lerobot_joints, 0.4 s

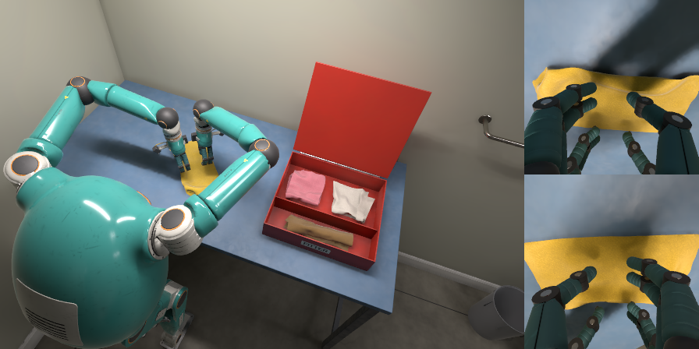R joints 112 52 -82 97 -78 83 24, 488 -83 52, -8 4 -100, -71 -70 3, 40, tips 0 -29 145, 12 28 147, -12 28 147. L joints 115 41 -81 107 -85 78 134, 426 -24 53, 3 -9 -100, 72 69 -4, 39, tips 0 29 145, 12 -28 147, -12 -27 146. Torso joints 418. Base. Camera -245 -520 1053, 59 15 -79, 34 -94 7
{"right_j1.pos": 111.8, "right_j2.pos": 52.3, "right_j3.pos": -82.2, "right_j4.pos": 97.3, "right_j5.pos": -77.7, "right_j6.pos": 82.9, "right_j7.pos": 23.9, "right_grip.pos": 31, "right_thumb_x.pos": 0.0, "right_thumb_y.pos": -28.9, "right_thumb_z.pos": 145.4, "right_index_x.pos": 11.5, "right_index_y.pos": 27.8, "right_index_z.pos": 146.8, "right_middle_x.pos": -11.5, "right_middle_y.pos": 27.7, "right_middle_z.pos": 146.7, "left_j1.pos": 114.9, "left_j2.pos": 40.9, "left_j3.pos": -80.9, "left_j4.pos": 106.7, "left_j5.pos": -85.3, "left_j6.pos": 78.0, "left_j7.pos": 134.4, "left_grip.pos": 31, "left_thumb_x.pos": 0.0, "left_thumb_y.pos": 28.9, "left_thumb_z.pos": 145.2, "left_index_x.pos": 11.5, "left_index_y.pos": -27.8, "left_index_z.pos": 146.7, "left_middle_x.pos": -11.5, "left_middle_y.pos": -27.4, "left_middle_z.pos": 146.4, "t1.pos": 417.5, "forward.pos": 0.0, "left.pos": 0.0, "turn_left.pos": 0.0}

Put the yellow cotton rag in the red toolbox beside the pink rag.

{"right_j1.pos": 110.2, "right_j2.pos": 51.8, "right_j3.pos": -82.3, "right_j4.pos": 96.7, "right_j5.pos": -77.7, "right_j6.pos": 81.5, "right_j7.pos": 23.6, "right_grip.pos": 31, "right_thumb_x.pos": 0.0, "right_thumb_y.pos": -29.2, "right_thumb_z.pos": 145.4, "right_index_x.pos": 11.5, "right_index_y.pos": 28.1, "right_index_z.pos": 146.7, "right_middle_x.pos": -11.5, "right_middle_y.pos": 28.2, "right_middle_z.pos": 146.6, "left_j1.pos": 113.7, "left_j2.pos": 40.3, "left_j3.pos": -81.7, "left_j4.pos": 106.4, "left_j5.pos": -88.0, "left_j6.pos": 76.2, "left_j7.pos": 134.4, "left_grip.pos": 31, "left_thumb_x.pos": 0.0, "left_thumb_y.pos": 29.0, "left_thumb_z.pos": 145.2, "left_index_x.pos": 11.5, "left_index_y.pos": -27.9, "left_index_z.pos": 146.7, "left_middle_x.pos": -11.5, "left_middle_y.pos": -27.5, "left_middle_z.pos": 146.4, "t1.pos": 417.6, "forward.pos": 0.0, "left.pos": -0.1, "turn_left.pos": 0.0}
